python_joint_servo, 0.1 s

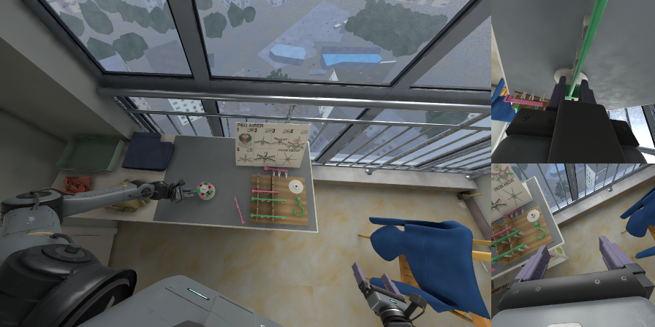R joints -44 7 50 127 -61 -24 -142, 257 -447 308, 68 4 -73, 3 -100 -3, 94. L joints -1 65 -58 84 -14 3 -146, 286 397 75, 30 -36 -89, 76 65 0, 28. Torso joints 658. Base. Head 22 67. Camera 214 22 1007, 36 15 -92, 37 -93 0
right.servo_j([-0.768, 0.113, 0.874, 2.215, -1.057, -0.416, -2.475])
right.gripper.move(0.094)
left.servo_j([-0.011, 1.126, -1.009, 1.462, -0.247, 0.048, -2.547])
left.gripper.move(0.028)
torso.move(0.658)
base.move(0.000, 0.000, 0.000)
head.move(0.384, 1.171)

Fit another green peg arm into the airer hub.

left.servo_j([-0.024, 1.181, -0.998, 1.538, -0.245, 0.026, -2.517])
